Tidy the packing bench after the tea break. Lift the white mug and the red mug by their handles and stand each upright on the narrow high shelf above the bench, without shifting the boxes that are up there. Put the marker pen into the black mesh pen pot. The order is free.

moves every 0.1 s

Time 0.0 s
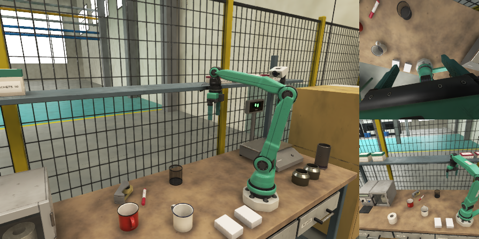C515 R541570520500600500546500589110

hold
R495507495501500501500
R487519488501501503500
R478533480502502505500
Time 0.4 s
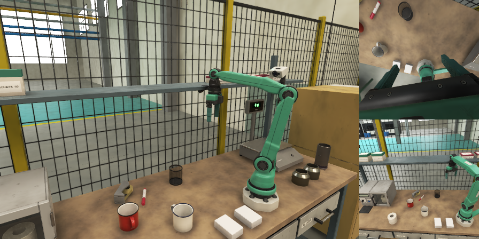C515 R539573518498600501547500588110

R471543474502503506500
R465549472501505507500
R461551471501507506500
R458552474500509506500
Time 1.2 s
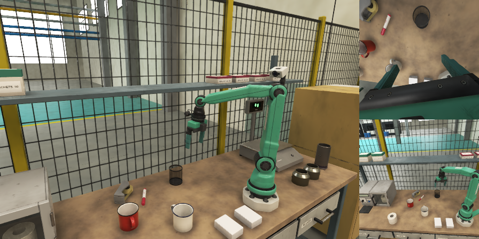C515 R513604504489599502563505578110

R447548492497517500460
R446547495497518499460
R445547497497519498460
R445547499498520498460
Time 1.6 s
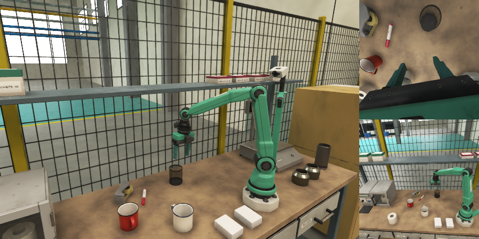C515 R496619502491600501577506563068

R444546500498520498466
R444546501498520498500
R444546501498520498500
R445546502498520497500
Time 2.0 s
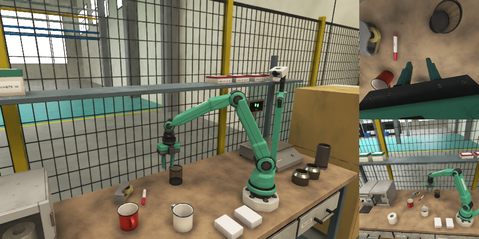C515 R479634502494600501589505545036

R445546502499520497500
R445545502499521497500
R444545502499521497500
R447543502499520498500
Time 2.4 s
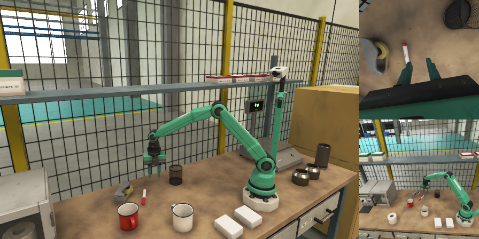C515 R461648503498600500597502523036

R452539502500518498500
R465530501500513499500
R479518501500508499500
hold
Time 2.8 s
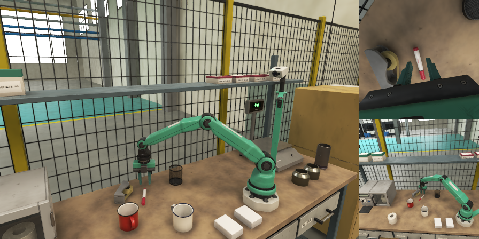C515 R451657503500600500600500510036

hold
hold
hold
R499513500
R499525500500499500500
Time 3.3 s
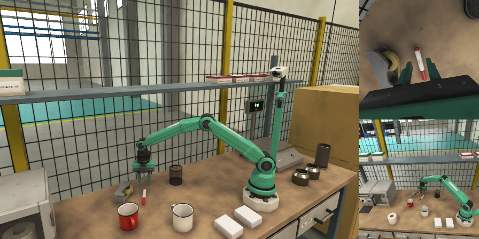C515 R450658503500600500600500509036

R499534500
R499533500
R500527500
R500519500
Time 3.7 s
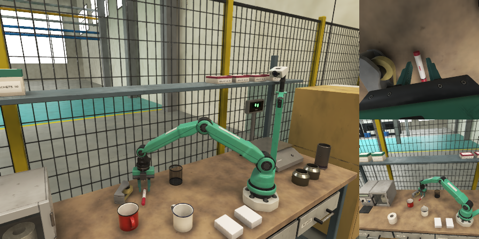C515 R450669503500600500600500509036

R500511500
hold
hold
R500501500500500500464
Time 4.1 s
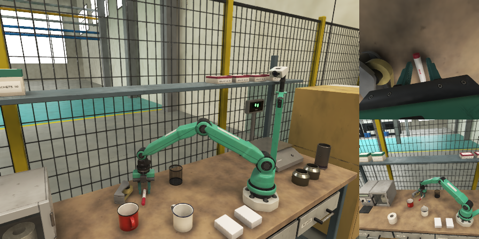C515 R450671503500600500600500509036

hold
R500500500
hold
hold
hold
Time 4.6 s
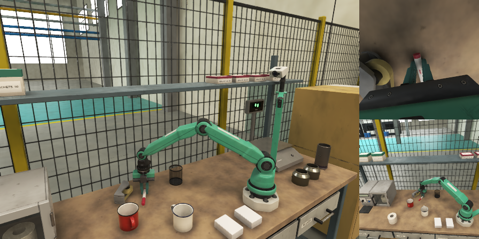C515 R450671503500600500600500509015

R500491500
R500483500500500501500
R500474501501496504500
R500471502501493508500
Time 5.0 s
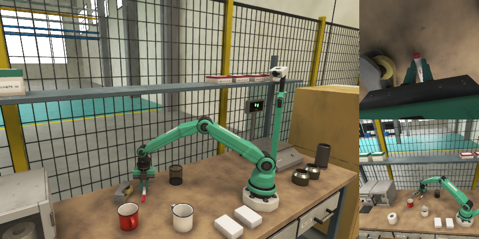C515 R450666503498600500599502511015

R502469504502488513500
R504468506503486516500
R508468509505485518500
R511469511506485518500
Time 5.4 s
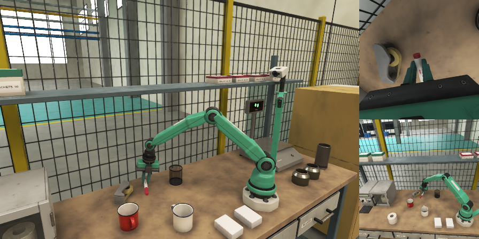C515 R450657505483599502596516524015

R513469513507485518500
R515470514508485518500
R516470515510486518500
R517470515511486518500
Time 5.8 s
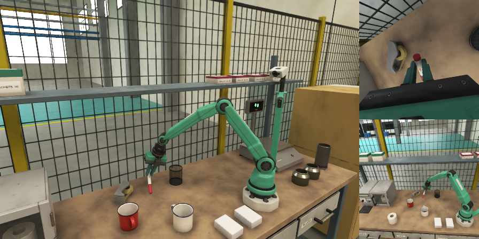C515 R456646510460592506584533544015

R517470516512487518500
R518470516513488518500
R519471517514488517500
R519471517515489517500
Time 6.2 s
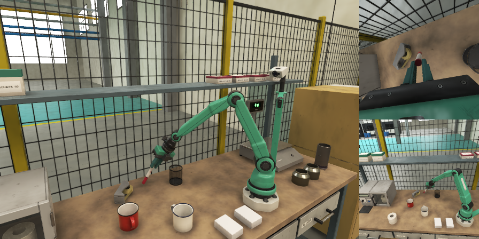C515 R461637515442580511569541560015

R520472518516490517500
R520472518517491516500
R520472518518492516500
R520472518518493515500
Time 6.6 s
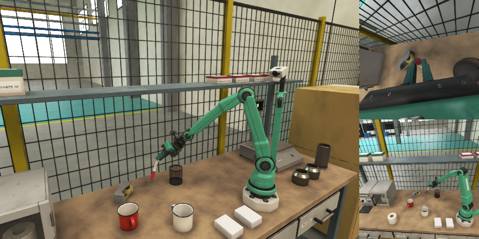C515 R468628520427565518554540574015

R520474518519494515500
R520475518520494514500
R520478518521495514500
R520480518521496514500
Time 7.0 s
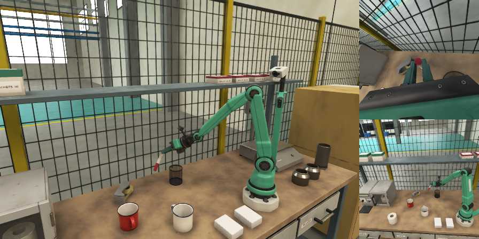C515 R474620526416548525543530585015

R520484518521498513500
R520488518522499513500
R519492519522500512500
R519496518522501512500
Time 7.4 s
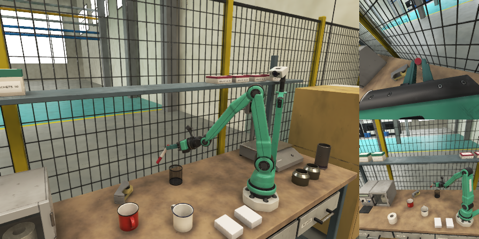C515 R479616531410531532538517591015

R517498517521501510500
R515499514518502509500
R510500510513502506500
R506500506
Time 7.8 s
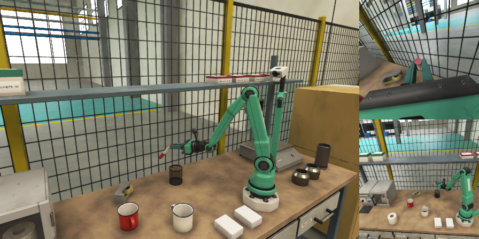C515 R485616536408513538538501592015

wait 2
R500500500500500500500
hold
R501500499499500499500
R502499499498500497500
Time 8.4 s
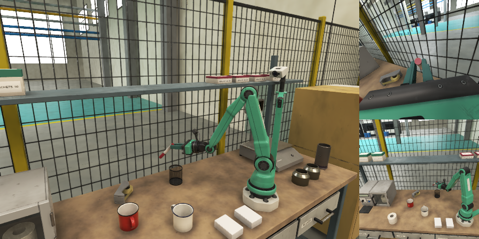C515 R485616536409512538539500592015

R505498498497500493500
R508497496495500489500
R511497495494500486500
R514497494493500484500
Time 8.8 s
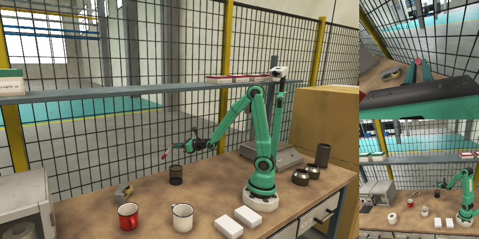C515 R487615535410523538539500592015

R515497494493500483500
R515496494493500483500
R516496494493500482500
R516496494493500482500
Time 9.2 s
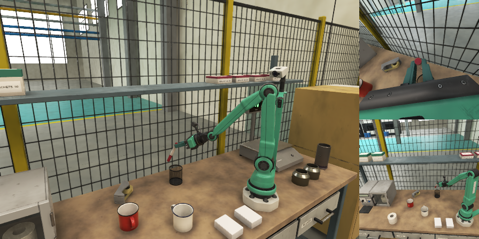C515 R492614533416542535539500592015

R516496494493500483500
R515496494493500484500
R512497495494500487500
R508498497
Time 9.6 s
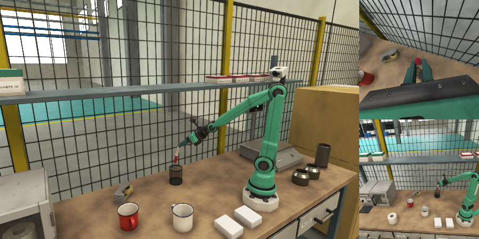C515 R497613531426559531539500592015

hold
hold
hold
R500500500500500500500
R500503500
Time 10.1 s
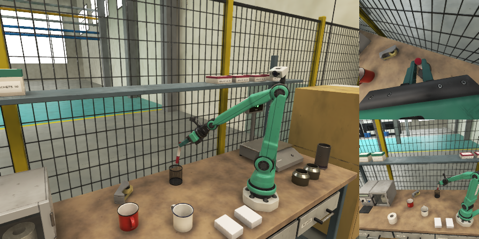C515 R497613531428562531539500592015

R498515500
R496530500
R494543500
R494549501
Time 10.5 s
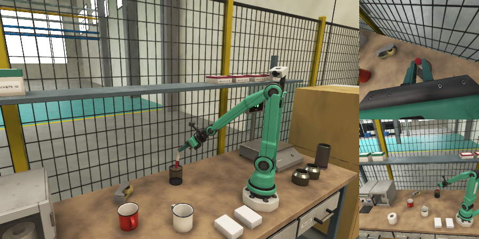C515 R496622531428562530539500592015

R494549501
R495546501
R496539501
R497533501
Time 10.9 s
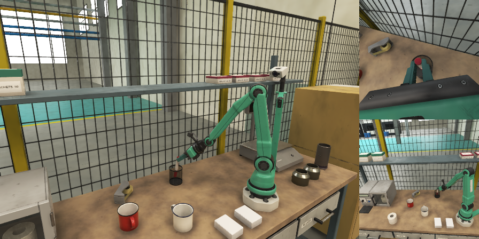C515 R495636532427562530539500592015

R497524500
R498517500500500500519
R499510500
hold
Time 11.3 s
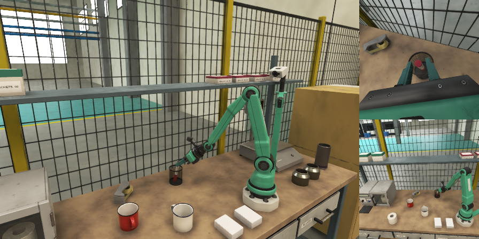C515 R494641532427562530539500592033

hold
hold
R500500500
hold
hold
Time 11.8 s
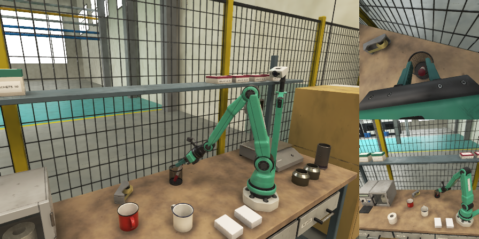C515 R494642532427562530539500592034

R509487496
R518474492
R525464486496502498500
R524464480491504497500
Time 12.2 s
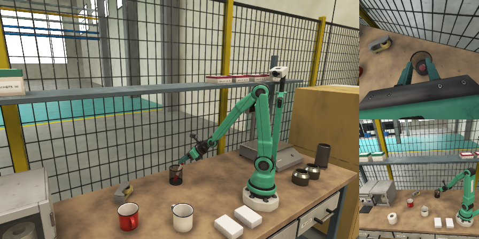C515 R499634529428563529539502592034

R513473470485505494500
R500484459480504492500
R485494447478503490500
R476500438478502489500
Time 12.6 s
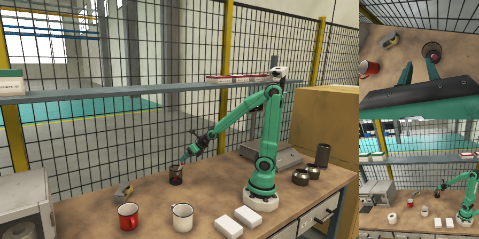C515 R499629516435574518544517588034

R470504433480501487500
R466507431482501486500
R464509431484502486500
R464511431486503486528
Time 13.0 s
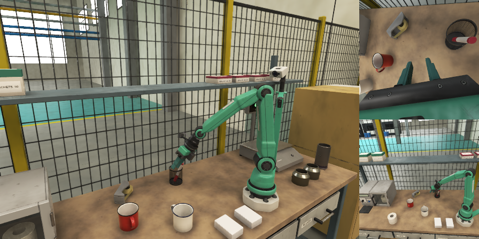C515 R489631496447585504549527583034

R464511431487504486500
R463512432489506485500
R463512432491507485500
R463513433493508485500
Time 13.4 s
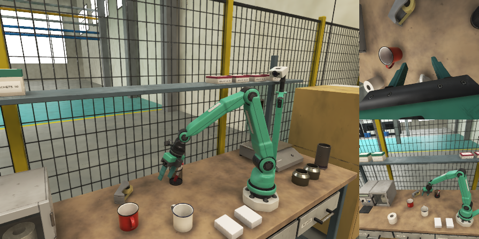C515 R477634475462593496559527576062

R463514434494509485500
R463514435496510485500
R463515437497511484500
R464516439498512485500
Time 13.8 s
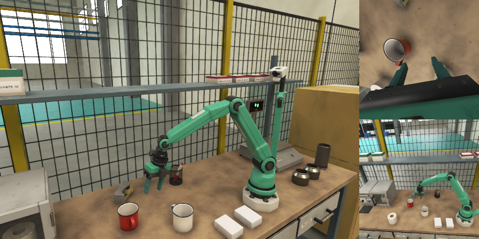C515 R465639455479598495572519567062

R466518444500513486500
R468518449501513487500
R471518455502512488500
R474518462502511490500
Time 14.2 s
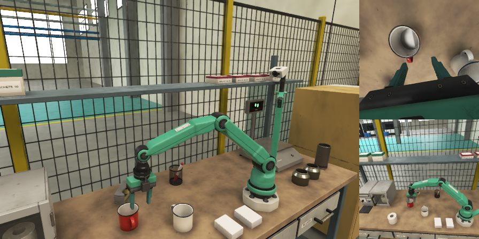C515 R455644438494600498582507556062

R477517468502511491500
R483513478502508494500
R490508487
hold
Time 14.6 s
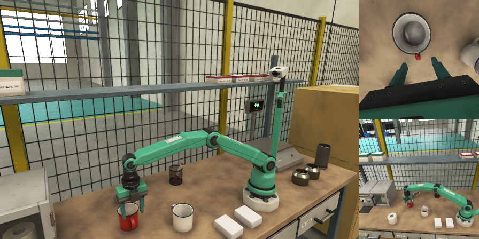C515 R450649432500600500587499549062

hold
hold
hold
R500512501
R500525502500499500500
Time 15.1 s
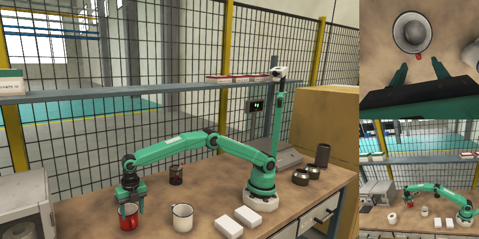C515 R450650431500600500587500549062

R500535502
R500537501
R500533500
R500528500
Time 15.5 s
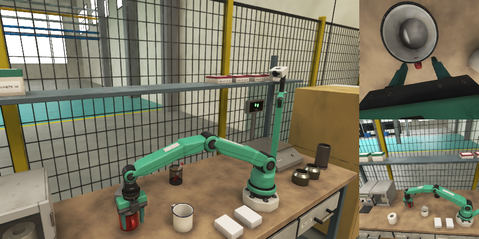C515 R450661432500600500587500550062

R500521500
R500516500
R500509500
hold
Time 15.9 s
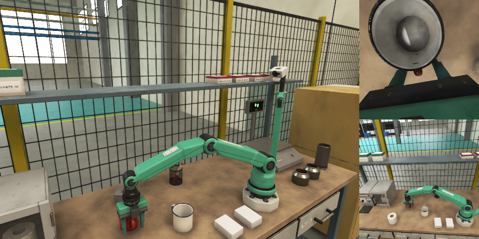C515 R450666432500600500587500550062

hold
R500500500500500500460
R500500500500500500460
R500500500500500500460
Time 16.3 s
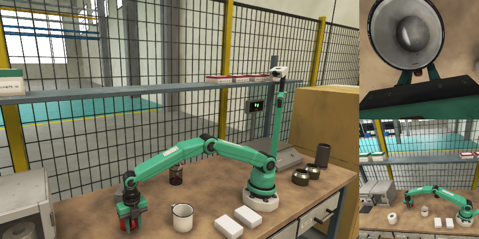C515 R450666432500600500587500550023

R500500500500500500466
hold
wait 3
R500493500500499500500
R501485501500496500500
